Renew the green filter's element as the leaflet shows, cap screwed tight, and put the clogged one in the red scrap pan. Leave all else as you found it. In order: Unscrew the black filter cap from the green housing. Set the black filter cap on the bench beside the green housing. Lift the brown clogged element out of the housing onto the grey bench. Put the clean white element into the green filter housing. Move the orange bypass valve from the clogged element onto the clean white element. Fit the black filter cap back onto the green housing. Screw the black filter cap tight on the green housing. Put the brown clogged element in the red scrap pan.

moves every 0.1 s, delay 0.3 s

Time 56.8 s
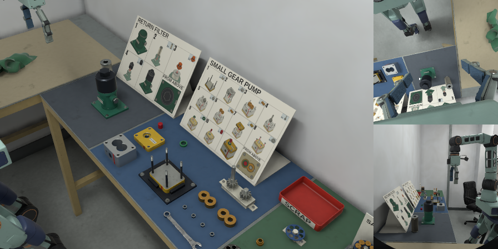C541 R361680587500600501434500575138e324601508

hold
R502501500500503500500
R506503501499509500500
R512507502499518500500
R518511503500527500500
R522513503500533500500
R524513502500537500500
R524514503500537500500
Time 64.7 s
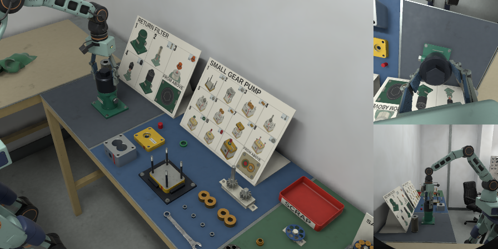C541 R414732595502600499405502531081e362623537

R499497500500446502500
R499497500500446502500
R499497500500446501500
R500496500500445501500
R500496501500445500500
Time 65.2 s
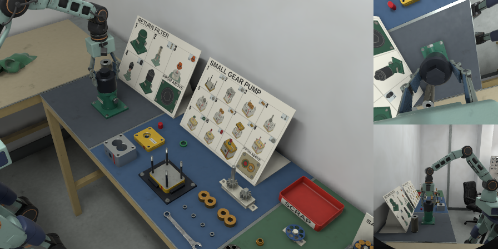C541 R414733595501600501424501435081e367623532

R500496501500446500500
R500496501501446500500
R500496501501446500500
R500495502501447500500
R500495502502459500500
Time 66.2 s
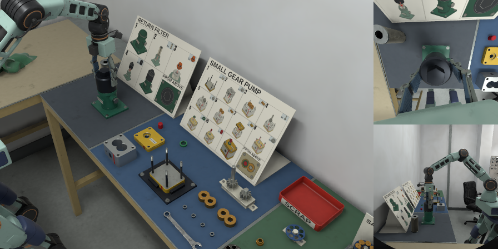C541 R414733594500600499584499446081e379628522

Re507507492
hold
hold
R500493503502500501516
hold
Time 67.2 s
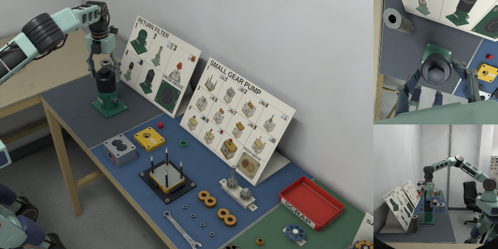C541 R414731595500600500595500470097e393640511

R499501500499553501500
R500500500499555501500
R499500500500554500500
R500500500499555500500e489490507
R500500500499554501500
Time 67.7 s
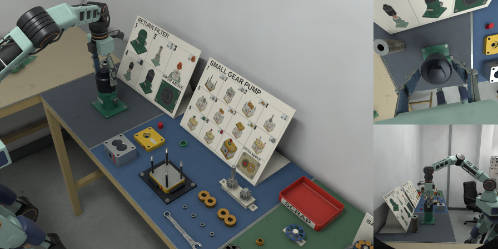C541 R414732595500600500560500420097e389636514

R500501500499554501500
R500501500499555500500
R499500500499555500500
R500500500499554500500
R500500500499555501500
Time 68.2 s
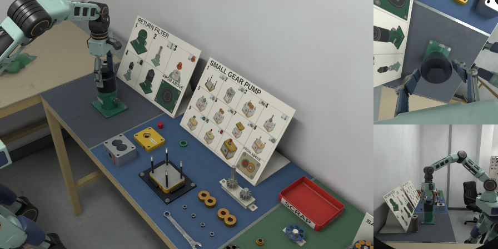C541 R414732595500600500463500407097e383630518

R500500500500554500500e490495507
R500501499499555500500
R500501499499554501500
R500500501499554500500
R500500500499554500500
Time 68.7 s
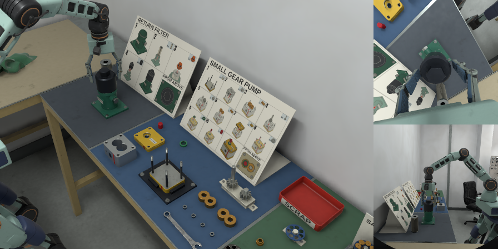C541 R414732595500600500401500485097e376626523

R499500500499555500500
R500500500499554500500
R500501500499554500500
R500501500500555500500e492498507
R500500500500555500500
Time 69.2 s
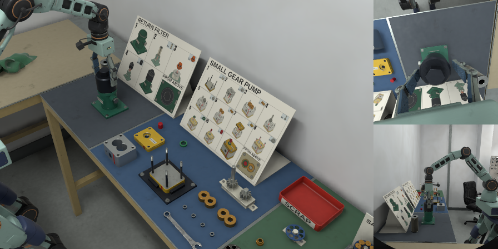C541 R414732595500600500436500577097e370624529

R500500499499555500500
R500500500499555500500
R500500500499554500500
R500500499499554500500
R500501500499553500500
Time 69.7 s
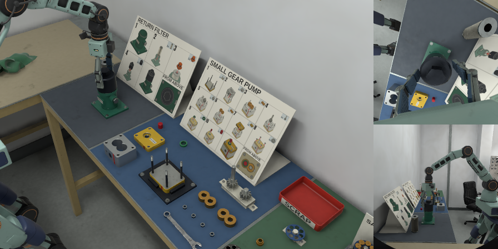C541 R414732595500600500533500595097e364623534

R500501500499554500500
R500501500499555500500e493500508
R500500500500555500500
R500500500500554500500
R500500500499544500500
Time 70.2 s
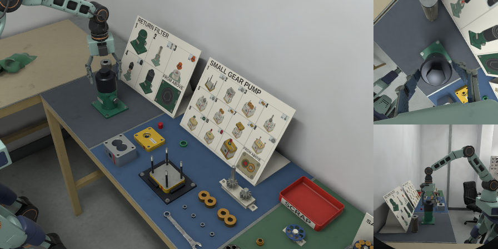C541 R414732595500600500598500521097e359623540

R500500500499523500500
hold
hold
hold
R500500500500500500460
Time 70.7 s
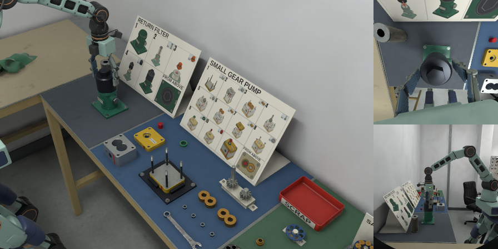C541 R414732595500600500583500444097e355623543

R500500500500500500460
R500500500500500500460
R500500500500500500460
R499500500500500500460
R499500500500500500490
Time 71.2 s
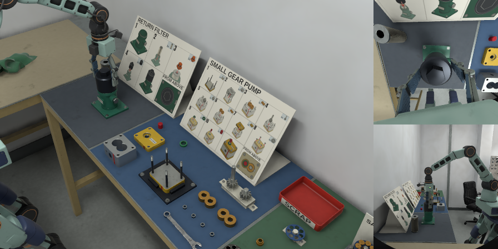C541 R414732595500600500582500443085e355623544

R499500500500489500490
R499500500501468500490
R499500501501451500500
R499500501501445500500
R499500501501445500500
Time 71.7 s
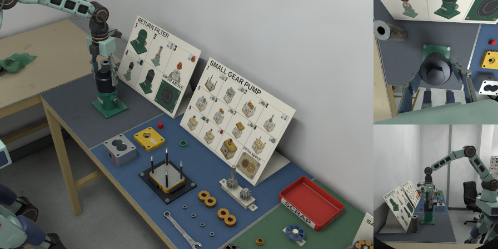C541 R414732595500600500588500453081e355623543

R499500501501445500500
R499499501501445501500
R498499501501446501500
R498499501501445501500e512500487
R498499501502445501500
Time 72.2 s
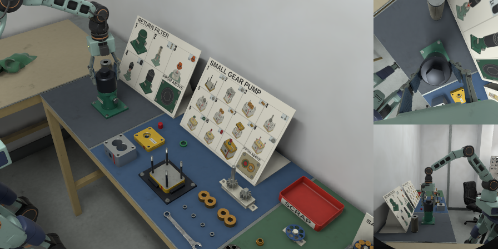C541 R414732594501600499586500551081e360623539

R498499501502445501500
R498499501502445500500
R498498501502446500500
R498498501502446501500
R498498501502445501500
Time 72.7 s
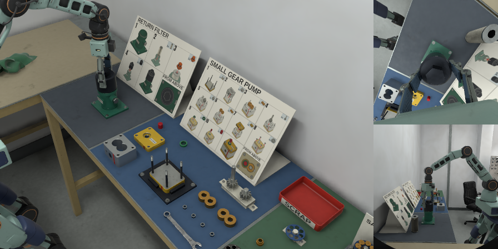C541 R415732595500600499501501600081e366623533

R498498501502445501500
R498498501502445502500
R498497500502445502500e515505485
R499497500502445502500
R499497500502446502500
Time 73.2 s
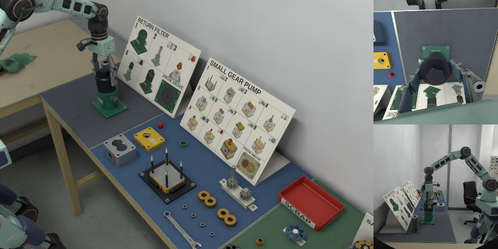C541 R414732595502600499415502553081e371624529

R499497501501446502500
R499497501501446502500
R499496501500445501500
R500496501500445501500
R500496501500445501500e515511489
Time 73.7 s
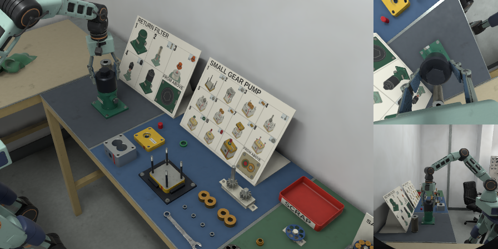C541 R414732594502600500411501455081e377626522

R500496501501446500500e515512489
R500495501501446500500e513511490
R500495501501445500500e513511491
R500495502501445500500
R500495502502445500500
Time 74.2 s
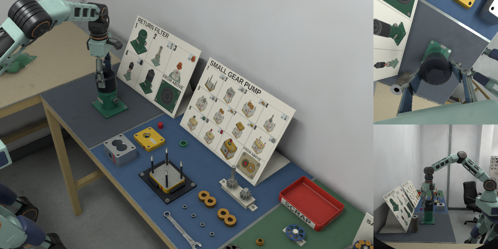C541 R414732594500600500493500400081e384631517

R500495502502445499500
R500494502502445499500
R501494502502456500500
R501494502502478500500
hold
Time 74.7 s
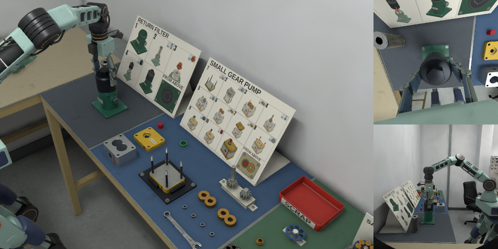C541 R414733594500600499582499443081e391638513

hold
R500494502501500500516
hold
R500496501501501501500
hold
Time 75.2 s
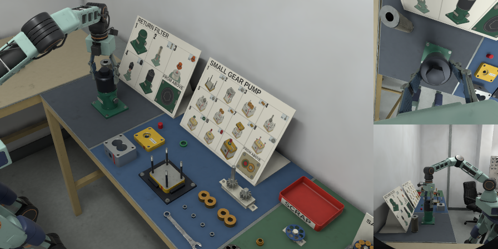C541 R414733594501600499595499470081e393640511

R500502499500503500500
R499501499500520500500e498498501
R499501500500541501500
R500501500499552501500
R500500500499554501500
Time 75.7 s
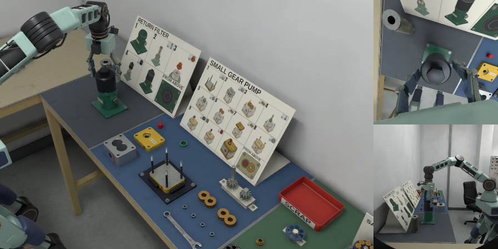C541 R414731595500600500594500465097e393640511

R500500500499555501500
R500500500499555500500
R500500501499554500500e489490508
R499500500499553501500
R500501499499554501500
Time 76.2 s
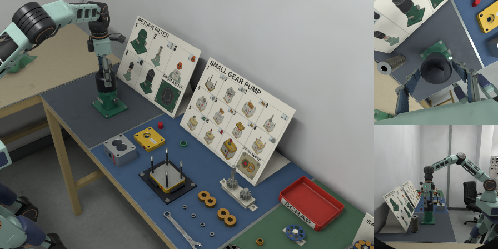C541 R414731595500600500523500403097e387634515

R500501500499554500500
R499500500499554500500
R500500500499554500500
R500500500499554500500e490494508
R500500500500554500500
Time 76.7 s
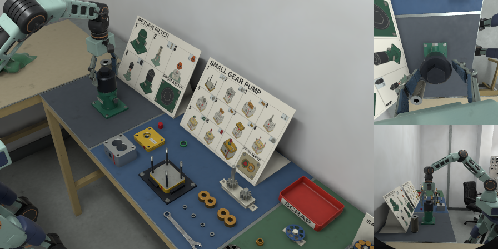C541 R414731595500600500429500429097e381629520

R500501499499555501500
R500500500499554501500
R500500501499554500500
R500501500499554500500
R500501499499554500500
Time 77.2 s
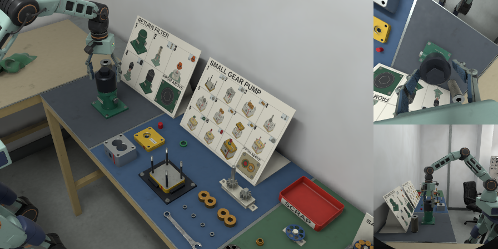C541 R414731595500600500403500523097e375625525

R500500499499554500500
R499500500499554500500e492498507
R500500500499554500500
R501501500499554500500
R500500500500555500500
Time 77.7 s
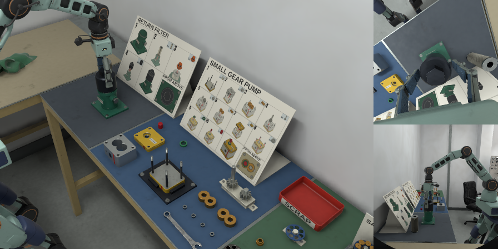C541 R414731595500600500469500595097e368623530

R500500500500554500500
R500500500499554500500
R500501500499554500500
R499501500499554500500
R500500499499555500500
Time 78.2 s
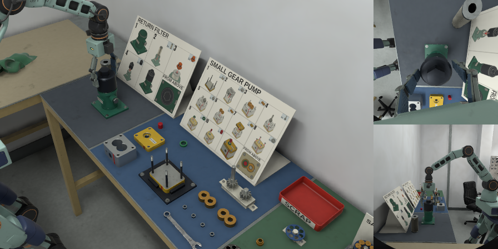C541 R414731595500600501565500576097e363622535

R500500500499551500500
R500500500499533500500
R500500500
hold
R500500500500500500500
